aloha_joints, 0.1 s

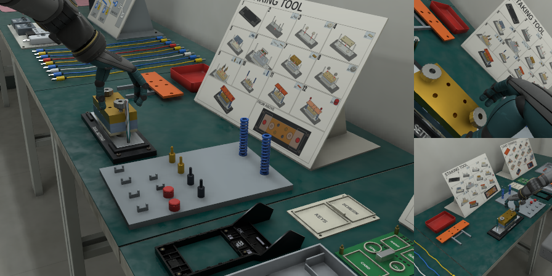R joints 77 68 80 138 -122 53 79, 436 8 93, 0 0 -100, 100 -1 0, 58, tips 13 4 105, 18 75 105, 3 74 106. Torso joints 582. Base. Camera 176 -869 434, 42 81 -42, 89 -46 1
[1.345, 1.188, 1.399, 2.417, -2.130, 0.931, 1.381, 0.72, 0.013, 0.004, 0.105, 0.018, 0.075, 0.105, 0.003, 0.074, 0.106, 0.582, 0.000, 0.000, 0.000]

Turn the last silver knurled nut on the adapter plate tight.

[1.345, 1.189, 1.398, 2.416, -2.129, 0.930, 1.381, 0.76, 0.013, 0.002, 0.104, 0.018, 0.076, 0.105, 0.003, 0.076, 0.106, 0.582, 0.000, 0.000, 0.000]
